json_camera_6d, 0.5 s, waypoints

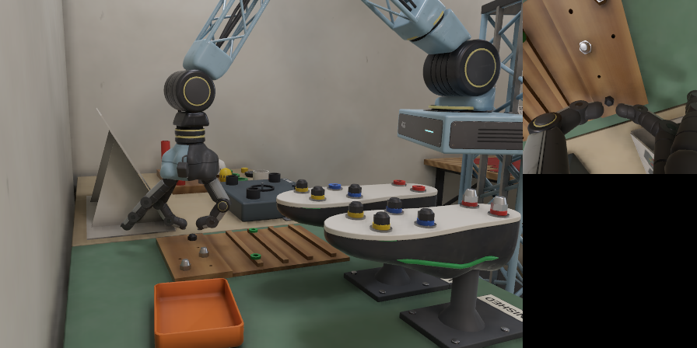R -144 110 923, -1 98 19, -100 -2 5, 18, tips 0 -22 158, 30 124 157, 0 19 160, -30 124 157. Camera 316, 1 -98 -18
{"arm": {"position": [-0.144, 0.110, 0.923], "rotation": [-0.050, 0.184, -0.982, -0.999, -0.022, 0.047], "gripper": 0.018, "thumb": [0.000, -0.022, 0.158], "index": [0.030, 0.124, 0.157], "middle": [0.000, 0.019, 0.160], "ring": [-0.030, 0.124, 0.157]}}

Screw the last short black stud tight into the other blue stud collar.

{"arm": {"position": [-0.145, 0.128, 0.926], "rotation": [-0.041, 0.184, -0.982, -0.999, -0.022, 0.038], "gripper": 0.018, "thumb": [0.000, -0.021, 0.158], "index": [0.030, 0.125, 0.157], "middle": [0.000, 0.020, 0.160], "ring": [-0.030, 0.125, 0.157]}}
